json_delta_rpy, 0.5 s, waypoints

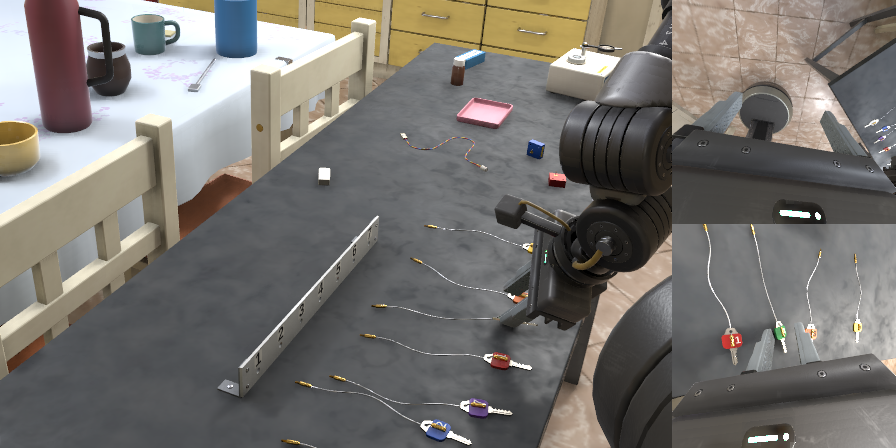R 295 -649 840, 17 -56 -81, -38 -80 47, 30. L 547 -67 1030, 0 0 -100, 0 -100 0, 110. Camera 678 30 1365, -21 -84 -50, -97 22 4

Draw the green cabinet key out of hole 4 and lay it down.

{"right": {"position": {"x": -5.1, "y": 21.6, "z": 63.2}, "grip": 0.61}, "left": {"position": {"x": 0.0, "y": 0.1, "z": 0.0}}}
